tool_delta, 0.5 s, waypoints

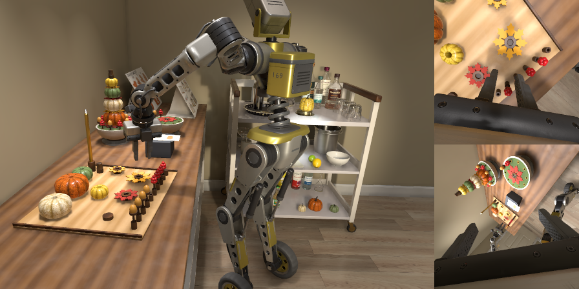R -76 125 1757, -45 65 -62, 65 71 28, 110. L -232 388 948, -9 98 18, 88 0 47, 32. Base. Camera 520, 1 34 94, 100 -4 0

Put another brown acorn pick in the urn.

R500500500 L376475506502500492497 B500500500
